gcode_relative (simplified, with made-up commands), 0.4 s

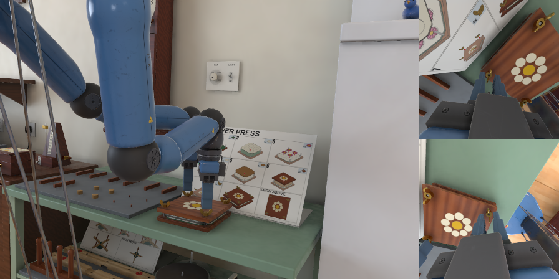R 445 -204 819, 0 0 -100, -84 -55 0, 20. L 573 -60 816, 1 0 -100, -84 -55 0, 20. Base. Camera -360 -642 1105, 87 47 -12, 48 -87 5

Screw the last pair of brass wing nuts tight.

T1 G91 G1 X-0.3 Y-0.5 Z-0.9 A0.0 B-0.3 C45.8 S20.0
T2 G91 G1 X0.1 Y0.1 Z0.0 A-0.2 B0.4 C45.8 S19.7
